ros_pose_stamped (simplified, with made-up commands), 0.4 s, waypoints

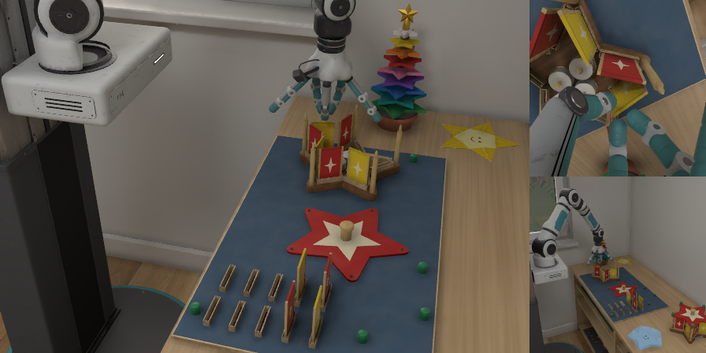R 503 255 909, -2 2 -100, -9 100 2, 16, tips 0 -16 147, 113 -36 129, 10 13 147, -9 13 147, -113 -36 129. Base. Camera 691 -1012 1561, -21 81 -54, 97 25 0
pose: {position: {x: 0.5028, y: 0.2550, z: 0.9092}, orientation: {x: 0.047, y: -0.999, z: -0.011, w: 0.010}}
gripper: {position: 0.0159}
thumb: {thumb_x: 0.0000, thumb_y: -0.0155, thumb_z: 0.1471}
index: {index_x: 0.1130, index_y: -0.0365, index_z: 0.1291}
middle: {middle_x: 0.0099, middle_y: 0.0133, middle_z: 0.1469}
ring: {ring_x: -0.0092, ring_y: 0.0128, ring_z: 0.1468}
little: {little_x: -0.1128, little_y: -0.0364, little_z: 0.1290}
base: {forward: 0.0000, left: 0.0000, turn_left: 0.000}

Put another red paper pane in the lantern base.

pose: {position: {x: 0.5134, y: 0.1177, z: 0.9376}, orientation: {x: -0.173, y: -0.985, z: -0.007, w: 0.009}}
thumb: {thumb_x: 0.0000, thumb_y: -0.0156, thumb_z: 0.1471}
index: {index_x: 0.1130, index_y: -0.0365, index_z: 0.1289}
middle: {middle_x: 0.0099, middle_y: 0.0134, middle_z: 0.1469}
ring: {ring_x: -0.0091, ring_y: 0.0130, ring_z: 0.1468}
little: {little_x: -0.1123, little_y: -0.0370, little_z: 0.1295}
